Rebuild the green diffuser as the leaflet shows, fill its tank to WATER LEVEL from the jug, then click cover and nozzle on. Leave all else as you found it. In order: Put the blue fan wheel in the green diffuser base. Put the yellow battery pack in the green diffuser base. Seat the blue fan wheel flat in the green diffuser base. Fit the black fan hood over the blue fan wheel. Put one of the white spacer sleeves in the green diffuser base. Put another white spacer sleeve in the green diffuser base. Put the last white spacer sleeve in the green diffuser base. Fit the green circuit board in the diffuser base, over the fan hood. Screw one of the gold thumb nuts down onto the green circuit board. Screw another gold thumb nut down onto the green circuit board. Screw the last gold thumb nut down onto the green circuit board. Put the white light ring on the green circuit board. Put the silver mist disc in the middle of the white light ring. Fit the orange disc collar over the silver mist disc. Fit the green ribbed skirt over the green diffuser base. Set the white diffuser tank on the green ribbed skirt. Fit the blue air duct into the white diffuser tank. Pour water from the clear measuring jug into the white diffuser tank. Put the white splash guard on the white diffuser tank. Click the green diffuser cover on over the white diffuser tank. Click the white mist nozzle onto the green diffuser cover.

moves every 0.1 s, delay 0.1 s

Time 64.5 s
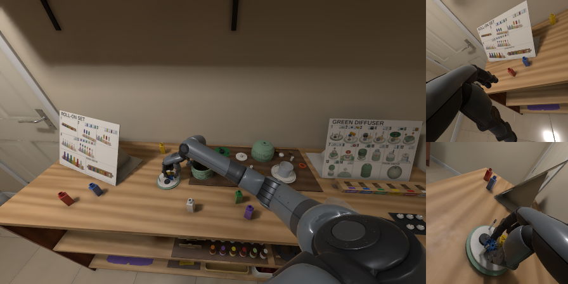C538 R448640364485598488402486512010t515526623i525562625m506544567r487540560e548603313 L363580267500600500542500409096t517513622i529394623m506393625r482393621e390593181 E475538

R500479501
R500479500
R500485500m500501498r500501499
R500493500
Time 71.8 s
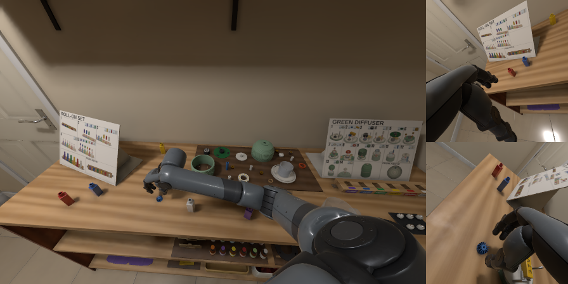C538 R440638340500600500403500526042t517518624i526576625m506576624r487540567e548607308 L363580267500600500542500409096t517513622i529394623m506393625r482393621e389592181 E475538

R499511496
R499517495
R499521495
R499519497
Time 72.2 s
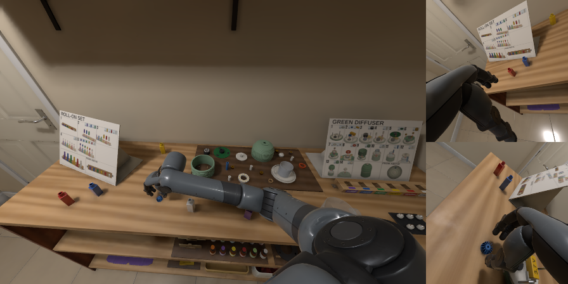C538 R439644338500600500403500526042t517518624i526576625m506576624r487540567e548610306 L363580267500600500542500409096t517513622i529394623m506393625r482393621e389592181 E475538

R500514499
R500508500
hold
hold
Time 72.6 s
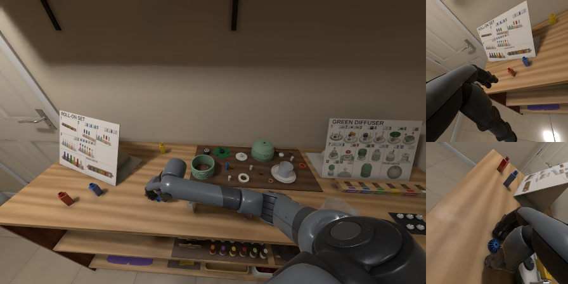C538 R439648338500600500403500526042t517517624i526576625m506576624r487540567e548610306 L363580267500600500542500409096t517513622i529394623m506393625r482393621e389592181 E475538

hold
R501502500i500501500
R501500500
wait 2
Rt500506500i500496500m500496500
hold
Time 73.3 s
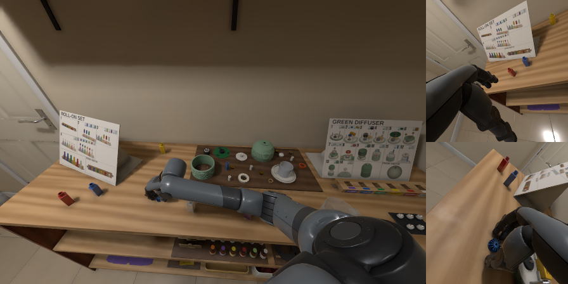C538 R439648338500600500403500526041t517518624i526576624m506575624r487540567e548610305 L363580267500600500542500409096t517513622i529394623m506393625r482393621e389592181 E475538

Ri500496500m500495500
Rt500505500i500496500m500496500
Rt500505500i500496500m500496500
Rt500505500i500496500m500496500
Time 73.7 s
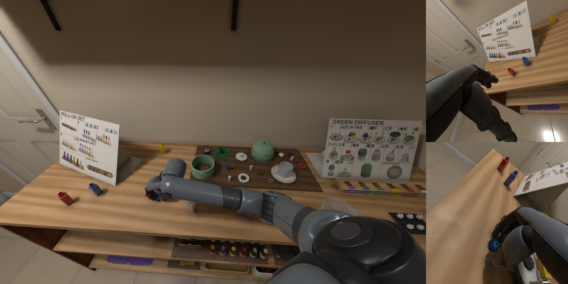C538 R439648338500600500403500526029t517524624i526570624m506569624r487540567e548610305 L363580267500600500542500409096t517513622i529394623m506393625r482393621e389592181 E475538

Rt500505499i500496500m500496500
Rt500505499i500496500m500496500
Rt500505500i500496500m500496500
Rt500499500i500501500m500501500
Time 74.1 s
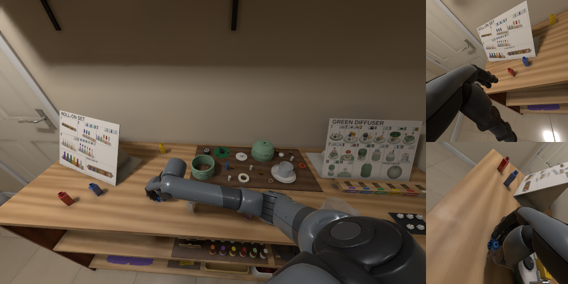C538 R439648338500600500403500526022t516528624i525566625m506565625r487540567e548610305 L363580267500600500542500409096t517513622i529394623m506393625r482393621e389592181 E475538

R500500500t501504499i500499499m500499499r500500499
Rt501509497i500496499m500496498r500500497
Rt501513497i499494499m500494498
Rt501511497r500500497
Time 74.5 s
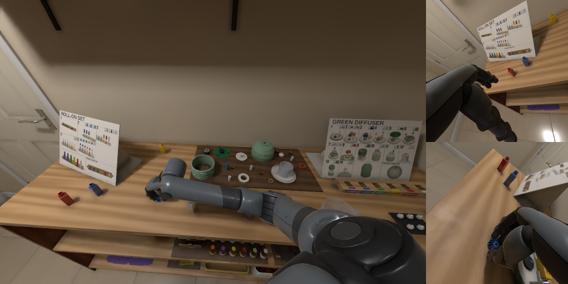C538 R439648338500600500403500526020t517529623i525566624m506565624r487540564e548610305 L363580267500600500542500409096t517513622i529394623m506393625r482393621e389592181 E475538

R500496500t501511497i499493498m500494498r500500497
R500490500r500500497
R500481501500498500500r500500497
R501471503500495500500r500500497
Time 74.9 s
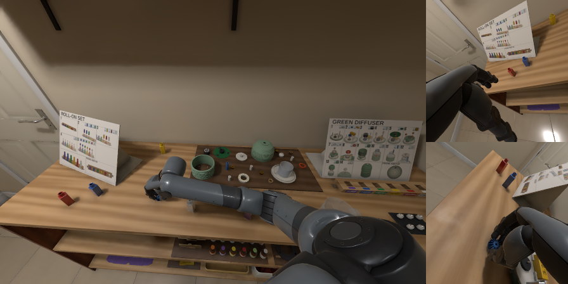C538 R439645338500600500403500526019t517529623i525565624m506565624r487540561e548610306 L363580267500600500542500409096t517513622i529394623m506393625r482393621e389592181 E475538

R501467508500489500500
R502470513500481499500r500501497
R503476518500477499500
R504484521499476500500
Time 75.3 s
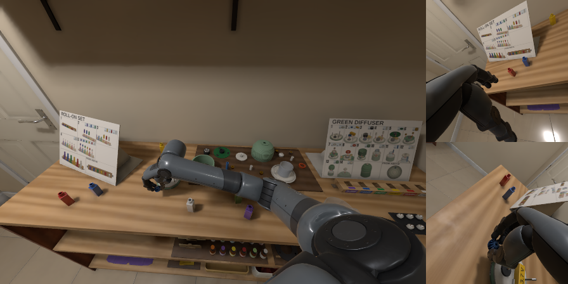C538 R440632342500600501400500504019t517529623i525565624m506565624r487541558e547603313 L363580267500600500542500409096t517513622i529394623m506393625r482393621e389592181 E475538

R505492523499476500500r500501499
R505497525499476501500
R505500524499476501500
R505502523500477500500
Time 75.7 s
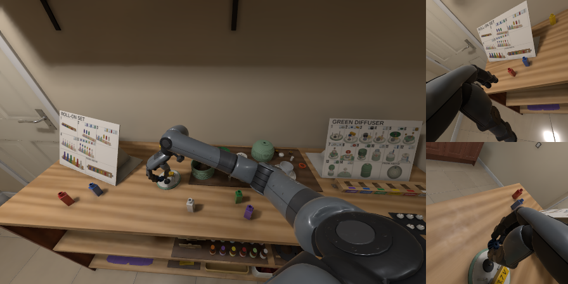C538 R442629352500600500405500468019t517529623i525565624m506565624r487542557e542594320 L363580267500600500542500409096t517513622i529394623m506393625r482393621e389592181 E475538

R504505518500481500500
R503509513500486500500
R501508507501491500500
R501503503501496500500
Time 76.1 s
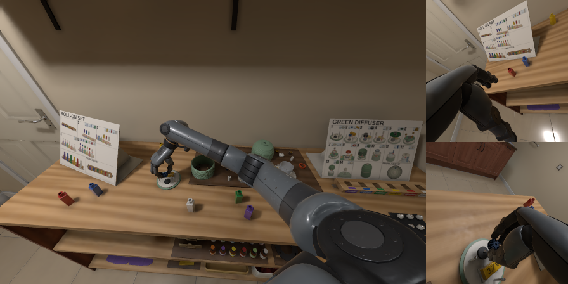C538 R444632359500600499417500444019t517529623i525565624m506565624r487542557e533587322 L363580267500600500542500409096t517513622i529394623m506393625r482393621e390592181 E475538

hold
hold
R500500500
R500504500
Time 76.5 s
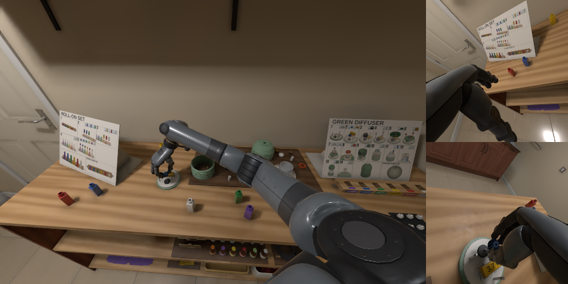C538 R443632359500600500418500442019t517529623i525565624m506565624r487542557e531586322 L363580267500600500542500409096t517513622i529394623m506393625r482393621e389592181 E475538

R500511500
R500516500
R500517500
R500513499
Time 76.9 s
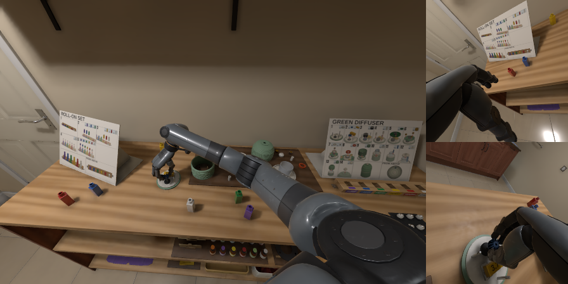C538 R443638360500600500418500443019t517529623i525565624m506565624r487542557e531587322 L363580267500600500542500409096t517513622i529394623m506393625r482393621e390592181 E475538

R500507499
R499503500
R499502500
R500502500
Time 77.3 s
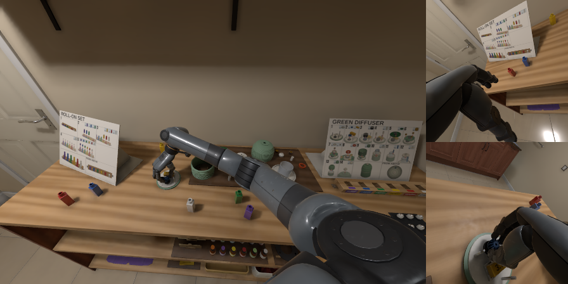C538 R443641359500600500418500443019t517529623i525565624m506565624r487542557e530588321 L363580267500600500542500409096t517513622i529394623m506393625r482393621e389592181 E475538

R501502500
hold
hold
hold
R500502500
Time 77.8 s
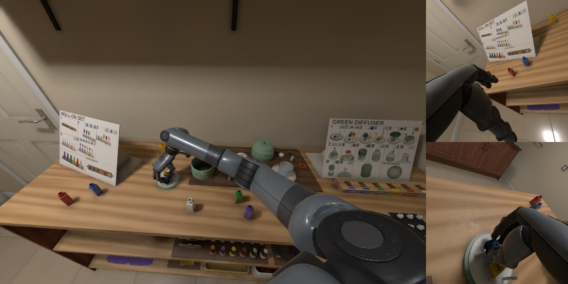C538 R443641359500600500418500443019t517529623i525565624m506565624r487542557e530589321 L363580267500600500542500409096t517513622i529394623m506393625r482393621e389592181 E475538

R500504500
R500504500
R500504500
R500503500
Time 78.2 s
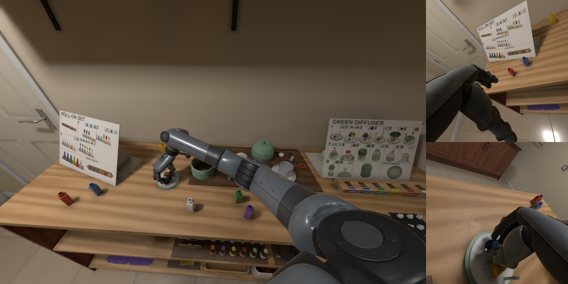C538 R443643359500600500418500443019t517529623i525566624m506565624r487542557e529589320 L363580267500600500542500409096t517513622i529394623m506393625r482393621e390592181 E475538

R500502500
R500501500
hold
hold
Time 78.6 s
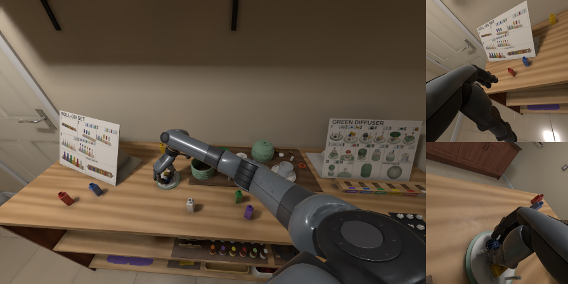C538 R443644359500600500418500443021t517528623i525566625m506565624r487542557e529589320 L363580267500600500542500409096t517513622i529394623m506393625r482393621e389592181 E475538

Rt500506498i500497499m500497499
Rt500501500i500500501m500500501
Rt500499500i500501500m500501500
Rt500499500i500502500m500502500
Rt500498500i500502500m500502500
Rt500497500i500503500m500503500
Rt500496500i500504500m500504500
Rt500496500i500503500m500504500r500499504
Rm500503500r500499505
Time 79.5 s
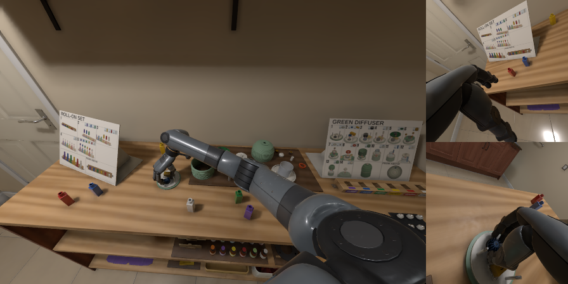C538 R443644359500600500418500443029t516524623i526570625m506569624r487542557e529589320 L363580267500600500542500409096t517513622i529394623m506393625r482393621e389592181 E475538

Ri500501500r500500506
Rm500501500r500499506
Rr500499505
hold
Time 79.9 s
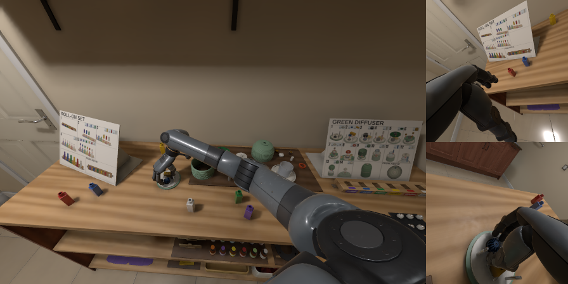C538 R443644359500600500418500443033t516522623i526572625m506572624r487541564e529589320 L363580267500600500542500409096t517513622i529394623m506393625r482393621e389592181 E475538

R500499500
R500496500
R500493500
R501488500
